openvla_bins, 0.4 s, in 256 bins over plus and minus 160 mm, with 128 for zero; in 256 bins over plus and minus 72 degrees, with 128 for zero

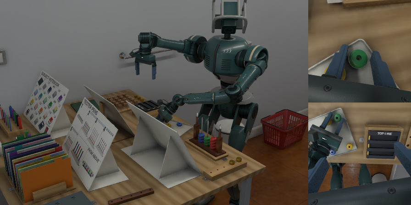R -47 -154 2165, 1 92 39, -76 -24 61, 110. L -7 132 2188, -70 70 16, -17 -38 91, 39. Base. Camera 994, -1 -92 -38

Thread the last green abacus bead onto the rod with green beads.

128 128 128 128 128 128 255 128 136 132 128 128 128 90 128 128 128
